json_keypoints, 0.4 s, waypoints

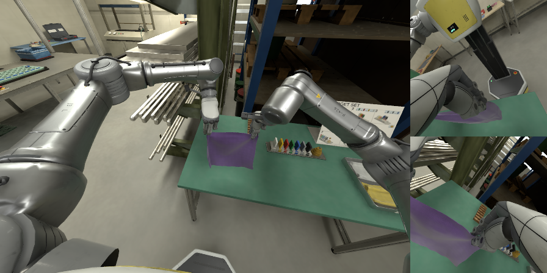R 590 -113 326, 0 0 -100, 100 -2 0, 0, tips 17 44 135, 27 53 135, 4 52 136, -11 46 60. L 584 86 316, 0 0 -100, 95 33 0, 0, tips 17 -41 134, 24 -49 134, 8 -51 135, -11 -47 60. Base. Head 10 44. Camera 138 15 728, 70 13 -70, 18 -98 0
{"right": {"points": [590.1, -112.7, 445.6, 579.5, -112.9, 325.7, 599.5, -113.4, 325.6], "thumb": [17.4, 43.9, 134.5], "index": [27.2, 53.2, 135.5], "middle": [4.5, 51.6, 135.8], "ring": [-10.8, 46.2, 60.0]}, "left": {"points": [583.4, 85.9, 436.5, 593.0, 89.6, 316.5, 574.1, 83.1, 316.5], "thumb": [17.0, -41.1, 133.9], "index": [24.4, -49.5, 134.0], "middle": [8.2, -50.8, 134.7], "ring": [-10.8, -46.9, 60.3]}, "base": [0.0, 0.0, 0.000], "head": [0.176, 0.768]}

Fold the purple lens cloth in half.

{"right": {"points": [590.1, -112.8, 445.7, 579.4, -112.9, 325.7, 599.8, -113.4, 325.6], "thumb": [19.4, 64.9, 126.6], "index": [22.7, 42.2, 131.4], "middle": [5.6, 40.9, 129.9], "ring": [-10.8, 45.4, 60.6]}, "left": {"points": [583.4, 85.8, 436.7, 593.0, 89.7, 316.8, 574.1, 83.2, 316.7], "thumb": [18.7, -60.5, 126.6], "index": [22.0, -41.5, 130.4], "middle": [5.8, -42.0, 129.8], "ring": [-10.7, -46.3, 60.4]}, "base": [10.8, -79.5, -0.004], "head": [0.176, 0.771]}
